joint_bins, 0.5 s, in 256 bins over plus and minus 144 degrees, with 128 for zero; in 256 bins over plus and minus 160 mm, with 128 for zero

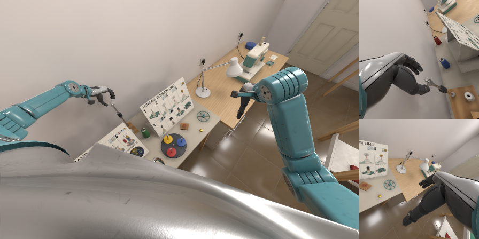R joints 35 15 -34 117 12 -107 39, 456 -123 1343, 0 0 -100, 100 0 0, 96, tips 15 -12 123, 21 106 124, 4 106 125. L joints 5 66 -17 68 90 -34 -30, 419 582 1172, 5 0 -100, -100 5 -5, 44, tips 15 -17 125, 24 -76 126, 7 -76 126. Torso joints 689. Base. Head 17 58. Camera 77 21 1732, 51 16 -84, 30 -95 0

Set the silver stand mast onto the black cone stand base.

128 128 128 128 128 128 128 255 128 128 128 128 128 128 128 128 128 132 121 128 119 129 128 118 60 128 119 128 128 136 128 128 137 128 128 128 128 128 128 128
